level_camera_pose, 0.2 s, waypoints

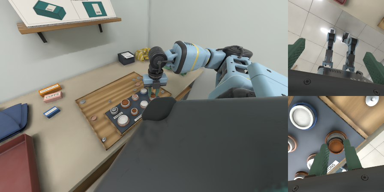R 51 377 387, -1 100 0, 99 1 13, 28. L -240 114 -82, 0 100 0, 51 0 86, 110. Base. Head -60 45. Camera 434, 0 71 70, 100 0 0
R513594347499600500599501513028 L440528230500600500551500586110 B500500500 E500500

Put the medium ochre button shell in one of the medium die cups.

R513596347499600500599501513025
